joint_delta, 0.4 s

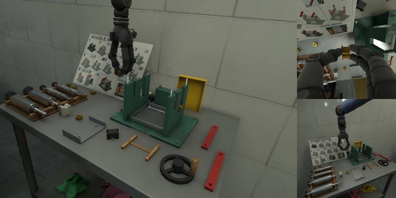R joints 90 42 -114 85 -67 1 -95, 823 -360 970, -1 -1 -100, -67 -75 2, 19, tips 0 -23 175, 15 17 178, -15 20 177. Torso joints 916. Camera 60 -482 1193, 91 -1 -42, 3 -100 8

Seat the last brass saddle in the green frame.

R547589483563477506414485t500515494i500487495m500490497
